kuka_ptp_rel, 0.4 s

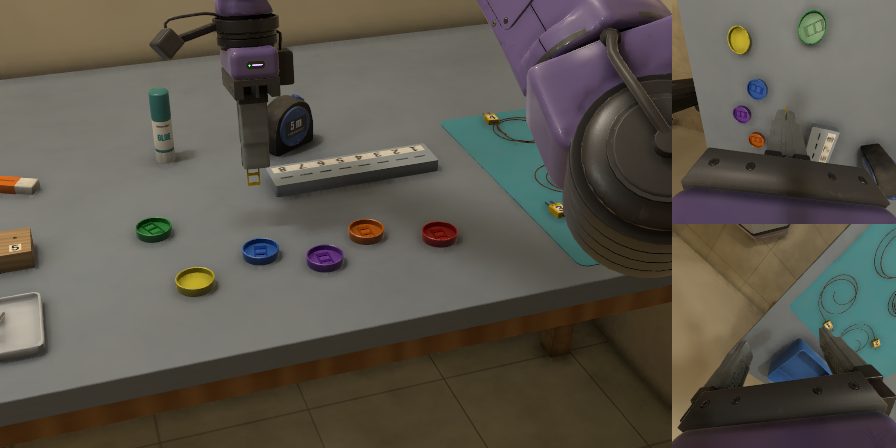R joints 112 -2 61 54 96 97 -162, 587 16 140, 0 0 -100, 0 100 0, 94. L joints 132 29 -41 69 33 -83 -88, 400 629 83, -20 -10 -98, 84 50 -22, 1. Torso joints 632. Camera -418 294 537, 82 24 -52, 28 -96 0

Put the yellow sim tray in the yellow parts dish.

R: PTP_REL {A1 -0.02, A2 0.03, A3 0.00, A4 0.04, A5 0.00, A6 -0.05, A7 0.03}
L: PTP_REL {A1 -0.82, A2 3.65, A3 -3.28, A4 1.34, A5 -3.65, A6 -9.30, A7 -4.06}
L: GRIP(0.0)
